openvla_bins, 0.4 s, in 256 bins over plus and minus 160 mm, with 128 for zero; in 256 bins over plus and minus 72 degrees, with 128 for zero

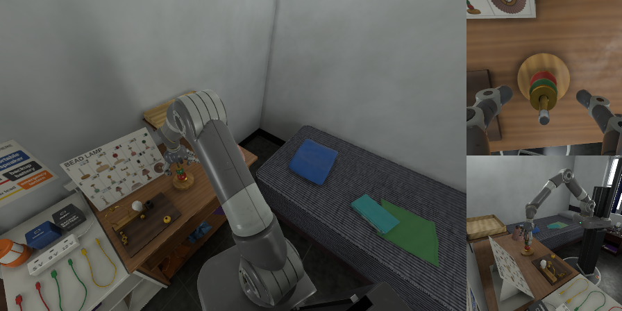R -301 66 965, -11 58 81, 77 -46 44, 91, tips 0 -57 179, 30 110 168, 0 57 181, -30 110 169. Base. Camera 1649, 0 -69 -73

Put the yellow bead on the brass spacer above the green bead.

128 128 128 128 128 128 255 128 124 126 128 133 124 128 137 126 128 136 122 128 128 128
